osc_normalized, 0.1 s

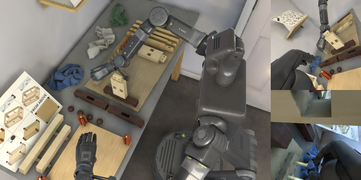R 660 -153 90, 63 -36 -68, 50 87 0, 9, tips 15 29 125, 15 63 125, 6 43 74, -10 40 66, -21 39 60. L 471 333 262, 23 -38 -90, -17 89 -42, 96, tips 15 12 123, 21 -106 124, 4 -106 125, -13 -107 122, -28 -104 102. Base. Camera 183 617 1223, 16 -53 -83, -97 -25 -3

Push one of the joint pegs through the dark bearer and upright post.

[0.000, 0.001, -0.019, 0.000, 0.000, 0.000, 0.80, 0.000, 0.000, 0.000, 0.000, 0.000, 0.000, 0.000, 0.000, 0.000, 0.000, 0.000, 0.000, 0.000, 0.000, 0.000, 0.000, 0.000, 0.000, 0.000, 0.000, 0.000, -1.00, 0.000, 0.000, 0.000, 0.000, 0.000, 0.000, 0.000, 0.000, 0.000, 0.000, 0.000, 0.000, 0.000, 0.000, 0.000, 0.000, 0.000, 0.000]
